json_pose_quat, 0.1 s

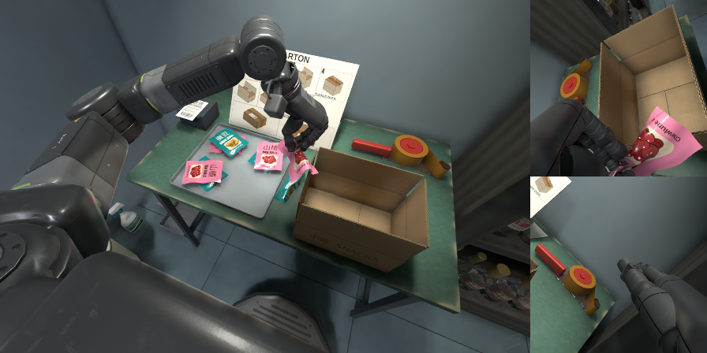R 426 -362 1041, 27 7 -96, 93 25 28, 30, tips 56 104 75, 27 144 97, 4 154 102, -17 145 98, -40 123 85. L 420 95 1025, -5 13 -99, -41 90 14, 1, tips 16 -31 123, 21 -48 125, 4 -47 125, -12 -47 121, -28 -90 109. Base. Head 22 53. Camera 70 27 1400, 54 23 -81, 38 -92 -1
{"right": {"position": [0.426, -0.362, 1.041], "rotation": [0.086, 0.602, 0.786, 0.113], "gripper": 0.030, "thumb": [0.056, 0.104, 0.075], "index": [0.027, 0.144, 0.097], "middle": [0.004, 0.154, 0.102], "ring": [-0.017, 0.145, 0.098], "little": [-0.040, 0.123, 0.085]}, "left": {"position": [0.420, 0.095, 1.025], "rotation": [0.009, 0.209, -0.975, -0.069], "gripper": 0.001, "thumb": [0.016, -0.031, 0.123], "index": [0.021, -0.048, 0.125], "middle": [0.004, -0.047, 0.125], "ring": [-0.012, -0.047, 0.121], "little": [-0.028, -0.090, 0.109]}, "base": [0.000, 0.000, 0.000], "head": [0.392, 0.924]}

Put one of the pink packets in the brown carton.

{"right": {"position": [0.427, -0.363, 1.041], "ring": [-0.017, 0.145, 0.097]}, "left": {"position": [0.421, 0.035, 1.024], "rotation": [0.007, 0.158, -0.984, -0.078], "gripper": 0.000, "thumb": [0.016, -0.043, 0.119], "index": [0.020, -0.038, 0.121], "middle": [0.004, -0.042, 0.123]}, "head": [0.391, 0.924]}
